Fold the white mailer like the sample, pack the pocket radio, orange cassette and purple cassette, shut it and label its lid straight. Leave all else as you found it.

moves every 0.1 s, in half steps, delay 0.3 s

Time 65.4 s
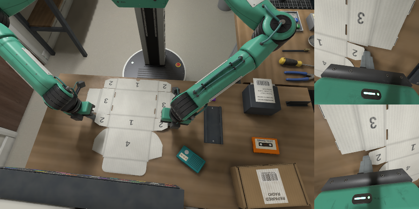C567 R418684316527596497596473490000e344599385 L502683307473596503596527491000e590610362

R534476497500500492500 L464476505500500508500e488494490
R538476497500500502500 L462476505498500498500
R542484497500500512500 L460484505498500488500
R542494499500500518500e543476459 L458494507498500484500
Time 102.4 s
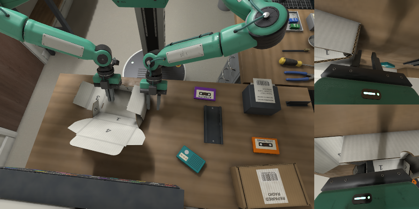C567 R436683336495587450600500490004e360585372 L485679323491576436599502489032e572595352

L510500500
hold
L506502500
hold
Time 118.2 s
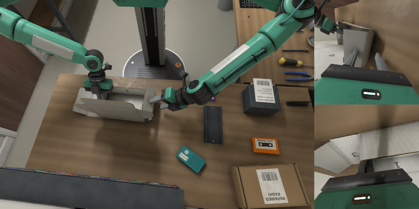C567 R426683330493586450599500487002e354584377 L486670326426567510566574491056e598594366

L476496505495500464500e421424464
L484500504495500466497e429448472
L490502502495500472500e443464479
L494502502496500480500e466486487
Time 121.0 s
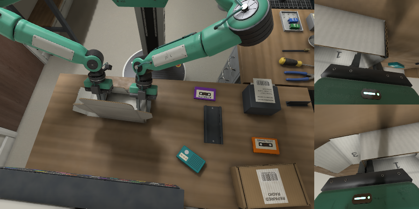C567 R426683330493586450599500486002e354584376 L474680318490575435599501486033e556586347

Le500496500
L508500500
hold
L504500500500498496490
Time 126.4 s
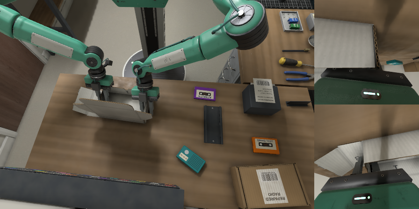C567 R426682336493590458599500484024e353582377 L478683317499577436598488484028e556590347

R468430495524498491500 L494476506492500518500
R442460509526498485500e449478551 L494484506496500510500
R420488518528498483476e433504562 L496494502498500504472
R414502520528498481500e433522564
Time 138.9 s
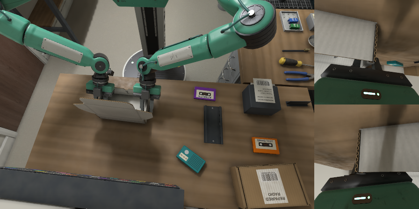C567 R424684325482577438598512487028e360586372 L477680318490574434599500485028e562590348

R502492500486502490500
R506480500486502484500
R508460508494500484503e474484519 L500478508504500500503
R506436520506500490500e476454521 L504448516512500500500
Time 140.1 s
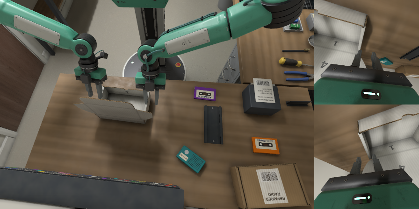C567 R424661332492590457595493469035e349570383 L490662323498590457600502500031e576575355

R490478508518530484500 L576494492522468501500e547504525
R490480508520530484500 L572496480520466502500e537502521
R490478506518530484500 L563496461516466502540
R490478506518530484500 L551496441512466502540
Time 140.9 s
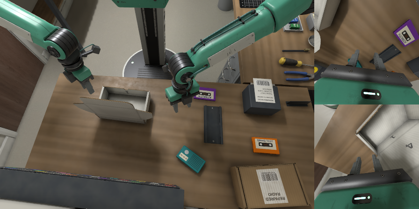C567 R421652335502599483571487431035e342570390 L517661312507598483590501544067e590576362

R488476498514532486500 L512510398498470500500e437524463
R488476498512532486500 L512520400498470500500e431532464
R488476496512534486500 L510526408498474498500
R486476494512534488500 L506528424498478498500
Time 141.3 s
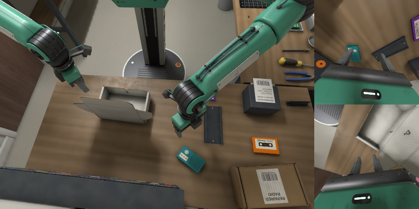C567 R418647335510599493552489415035e339570393 L521662290511599487577500564084e580579356

R486476490510534488500e492498510 L505522448498484500500
R486476488508534488500e492496510 L503510478
R486474486508534490500
R486474484508534490500
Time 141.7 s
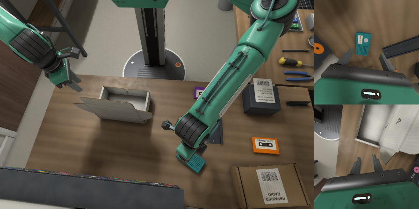C567 R415642333519598498528493404035e336571396 L523668271513599490564499577084e567586350

R483480474508536490500
R485484460508536490500 L500500500
R493492454508528492500
R501502452504514496500
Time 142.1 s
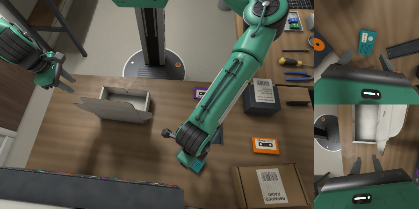C567 R412637329526596498502498400035e334570398 L523668270513599489563500578084e567587350

R505506462500504498500
R504504480
R502500494
R500498500
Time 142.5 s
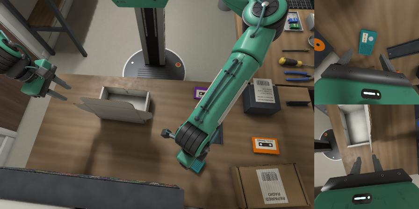C567 R411637319531595498485503401035e337572394 L523669269513599489563500578084e567587350

hold
hold
hold
R502498502
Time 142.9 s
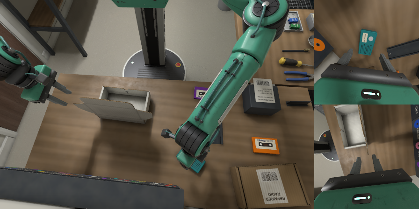C567 R411637317531595498485502401035e338572393 L523668270513599489563500578084e567587350

hold
L500496504
hold
L500496502
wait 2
L500526500
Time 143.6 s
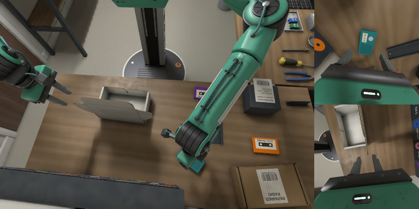C567 R411637317531595498485502401035e338572393 L523668270513599489563500578084e567587350

L500552500
L500558500
L500548500
L500540502
L500534502498500498500e482522496
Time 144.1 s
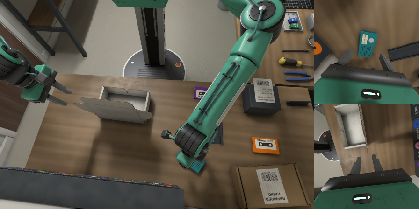C567 R411637317531595498485502401035e338572393 L523675269513599489563500578084e565592349

Re506496496 L502520502e482512498
hold
hold
L500498504500500500469
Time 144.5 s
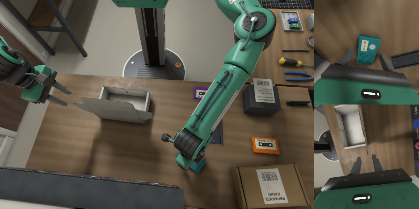C567 R411637317531595498485502401035e338572393 L523684269514598489563500578084e563596349

hold
hold
hold
L500494502
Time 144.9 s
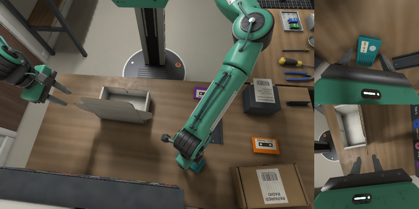C567 R411637317531595497485502401035e338571393 L523684269514598489563500578063e563596348

L500476502500500502494
L500452502
L502428502
L502416504e504456502
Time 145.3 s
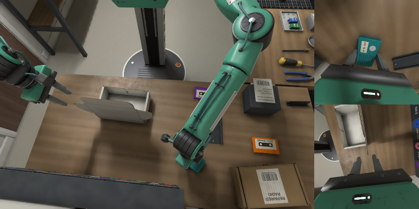C567 R411637317531595498485502401035e338571393 L522683269514598489563500578058e563595349

L500420502e500458502
L500436504
L502462502
L502480502
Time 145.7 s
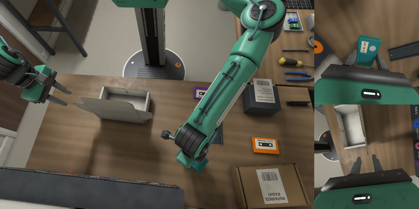C567 R411637317531595498485502401035e338571393 L522667269513598489563500578058e566586350

L500490502
hold
hold
hold
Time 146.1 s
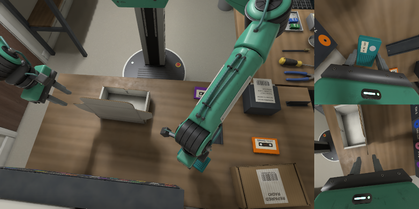C567 R411637317531595498485502401035e338571393 L523662269514598489563500578058e567583350

L497496536500510500500
L494496570500520500500
L494494594500526500500e559480525
L492496604500528500500e555476527
L490496606500528500500
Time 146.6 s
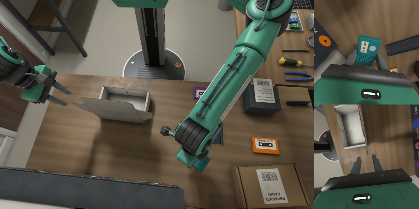C567 R411637317531595498485502401035e338571393 L522662274513598488566500575058e573581352

L489496608502528500500
L489496608502530500500
L484498606502532500500e535488523
L468498601502534500500
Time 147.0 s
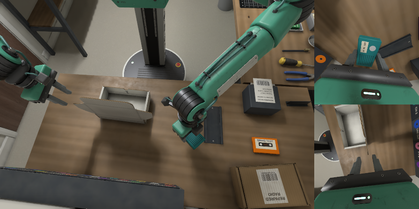C567 R411637317531595497485502401035e338571393 L520661295511598485580501560058e585577359

L448496589502534500500
L424498566500534500500
L407500542500534500500e439496465
L395500526500534500500e419496458
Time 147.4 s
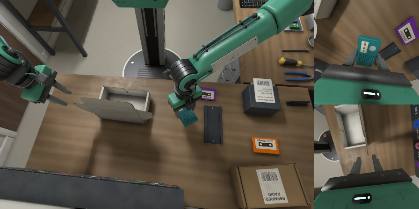C567 R411637317531595498485502401035e338571393 L515661316507598483592500539058e590575363

L392498517500532500500e417500460
L392498515500530500500e411506462
L392500513500530500500e411508466
L394502512500530502500e407512470
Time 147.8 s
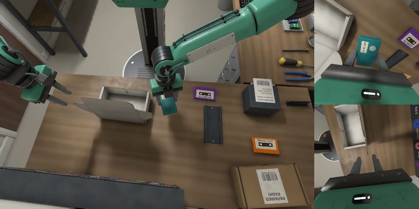C567 R411637317531595498485502401035e338571393 L495661324503598482599500515058e576574355

L400510510500528502500e415516476
L426540506500520502500e428534480
L456572499500512500500e452548485
L484584492498506500500e468556489
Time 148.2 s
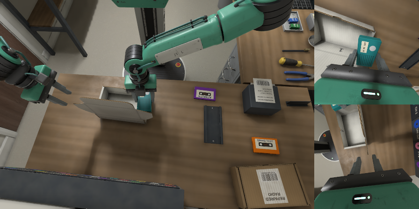C567 R411637317531595498485502401035e338571393 L472662327499598483600500493058e557575349

L498578490e480554492
L502558492e490538496
L502538496
L502514500
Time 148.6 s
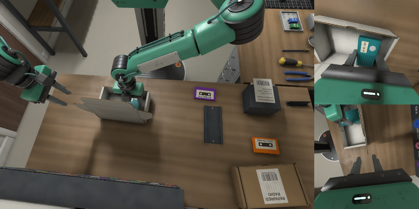C567 R411637317531595498485502401035e338571393 L463677326498598483599500485058e548586346

L502502502500500500511
hold
hold
hold
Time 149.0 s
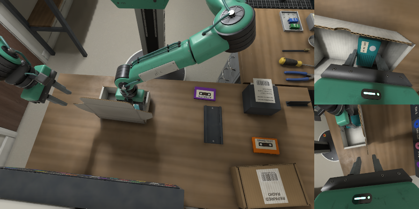C567 R411637317531595497485502401035e338572393 L463683325498598482599500485064e547589346

hold
hold
hold
hold
hold
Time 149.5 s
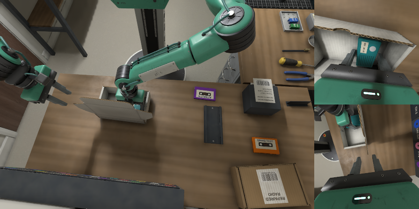C567 R411637317531595498485502401035e338572393 L463684325498598482599500485069e547589346

L504498500
hold
L502498502
hold
L502492502
L502462504
L502428506
L508404508500502502500e526446509
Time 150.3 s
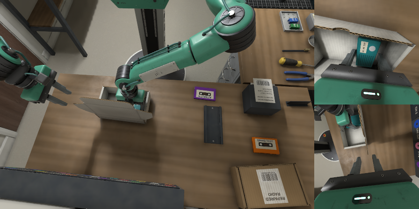C567 R411637317531595498485502401035e338572393 L463684325498598482599500485069e548589346

L522402509500508500500e538442513
L552426503500520500500e560462517
L582462496500532500500e587484522
L600488494502538500500e603498530
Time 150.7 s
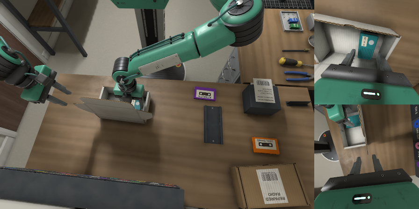C567 R411637317531595498485502401035e338572393 L464668326497598482599500483069e553578348

L602496494502538500500e599504534
L600498496500538500500e593504538
L598498498500540500500
L598498496500538498500
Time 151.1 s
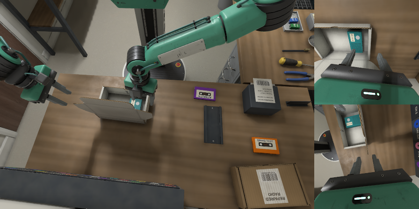C567 R411637317531595498485502401035e338572393 L481661325493598484592500461069e574576354

L600498494500538498521
L602498488500538500500
L606498482500538500500e571512554
L605498474500536498500e561512551
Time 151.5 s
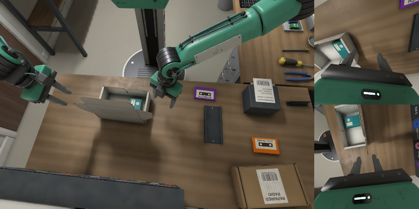C567 R411637317531595497485502401035e338572393 L502661323488598486577500436069e593578364

L603498468500532498500e547510543
L601498460500530500500
L601498456500528500500
L601498454500526498500
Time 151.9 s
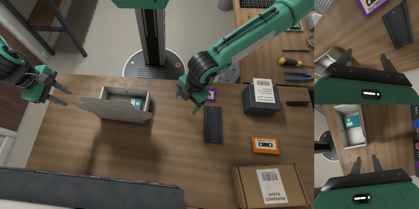C567 R411637317531595498485502401035e338572393 L524660319485598490557500418090e608580376

L599498454500526498500e516510518
L599498454500526498500e508510508
L599498454500526500500e504510504
L599498454498528500500e500512498
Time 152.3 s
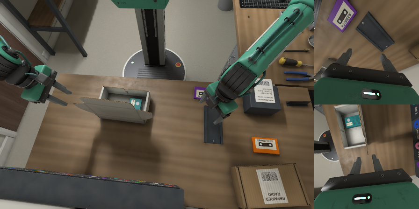C567 R411637317531595498485502401035e338572393 L546660309483598493540501408090e614584383

L599498454498528498500e494512490
L599502454500526498500e486508482
L597506454500526498500
L597514454498526498500
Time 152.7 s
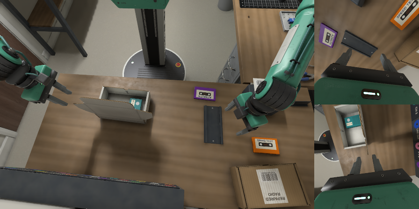C567 R411637317531595498485502401035e338572393 L567660298482598497520500402090e615586383

L593522458498526500500
L577526466500520500500
L555524475500514498500
L532516485498510498500
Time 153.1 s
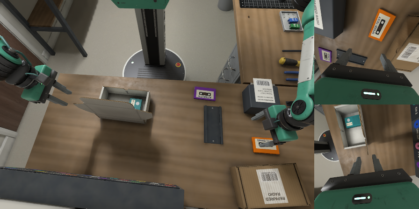C567 R411637317531595497485502401035e338572393 L589663288482598500501500400090e610590378

L514506494498506498500
L506500500
hold
hold
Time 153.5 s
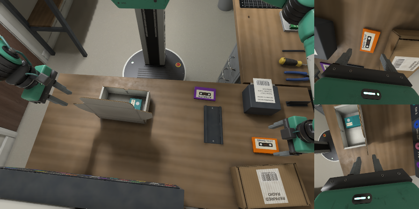C567 R411637317531595498485502401035e338572393 L600668282482598502491500400090e606594374

hold
L498496502
hold
L496494502
L494496504
hold
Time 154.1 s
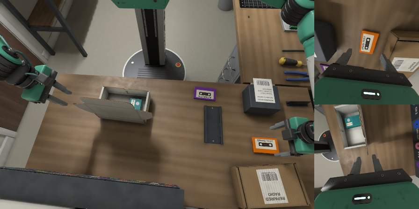C567 R411637317531595498485502401035e338572393 L600668282482598502491500400090e606594373

hold
L500496502
L500500502500500500491e490498488
L498522500
L500548496
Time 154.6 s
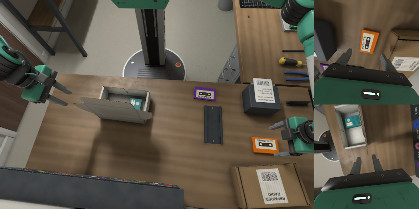C567 R411637317531595498485502401035e338572393 L599668282482598502491500400090e606594373

L500558496
L500552498
L500544502
L498536504
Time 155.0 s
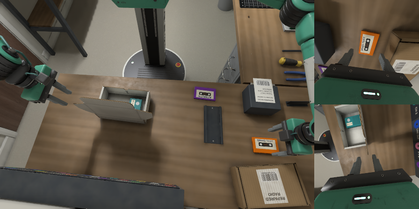C567 R411637317531595498485502401035e338572393 L600675282482598502491500400081e603598371

L498522504
hold
hold
L498496502500500498479
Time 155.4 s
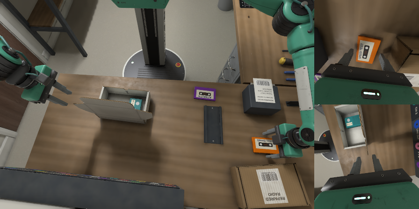C567 R411637317531595498485502401035e338572393 L600685281482598502491500400081e602603370

hold
hold
hold
L500494502
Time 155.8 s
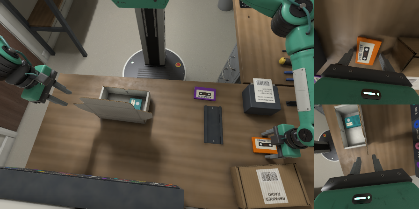C567 R411637317531595498485502401035e338572393 L600685281483598502491500400068e601602370

L498476502498500500495
L498454502e504474500
L500428504
L498414504
